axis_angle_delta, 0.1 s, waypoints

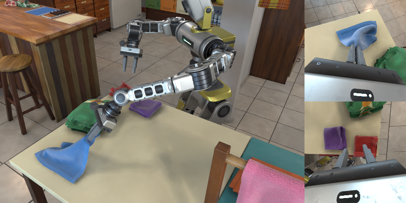R 393 -113 1009, 29 33 -90, 72 -69 -2, 45. L 688 293 970, 67 -4 -74, -2 -100 3, 4. Base. Camera 762 1098 1659, -32 -76 -56, -92 38 1

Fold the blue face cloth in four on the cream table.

right position: 1.3 3.2 0.0; rotation: 0.62 -0.58 0.53 15.3
left position: -3.7 1.5 6.0; rotation: 0.19 0.98 -0.07 3.8; gripper: 0.0
base: 0.0 0.0 0.0
